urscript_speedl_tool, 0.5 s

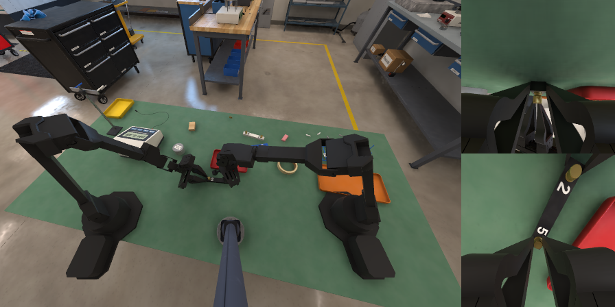R -12 621 298, 1 100 0, -38 0 93, 11. L -116 643 310, 82 56 -11, 13 0 99, 19. Head 0 55. Camera 1508, 0 82 57, 100 0 0

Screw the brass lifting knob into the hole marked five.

speedl(in_tool([-0.001, 0.002, 0.000, -0.01, 0.00, 0.90]), a=5) # right
rq_move(155) # right
speedl(in_tool([0.000, 0.000, 0.000, 0.00, 0.00, 0.00]), a=5) # left
rq_move(219) # left
set_head([0.00, 0.00])
